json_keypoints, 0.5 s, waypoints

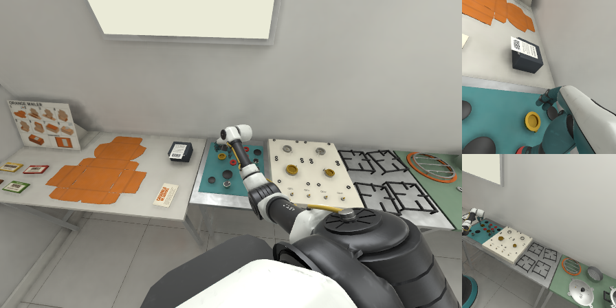R 598 -244 111, 1 0 -100, 90 43 0, 73, tips 15 3 124, 24 91 126, 6 91 126, -10 40 66, -21 39 59. Base. Head -26 49. Camera 62 -28 760, 59 -29 -75, -44 -90 0
{"arm": {"points": [597.6, -243.4, 231.3, 556.3, -263.7, 111.1, 640.4, -223.8, 111.5], "thumb": [15.0, 2.9, 124.0], "index": [23.9, 90.9, 125.9], "middle": [6.1, 91.1, 125.7], "ring": [-9.7, 40.1, 65.9], "little": [-21.4, 38.9, 59.5]}, "base": [0.0, 0.0, 0.000], "head": [-0.450, 0.851]}

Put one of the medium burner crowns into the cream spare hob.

{"arm": {"points": [597.4, -250.0, 229.8, 556.0, -269.6, 109.5, 640.3, -229.7, 110.1], "thumb": [14.9, 2.9, 123.9], "index": [23.9, 90.7, 125.9], "middle": [6.0, 90.9, 125.7], "ring": [-9.7, 40.0, 65.9], "little": [-21.3, 38.9, 59.5]}, "base": [3.5, -94.9, 0.147]}
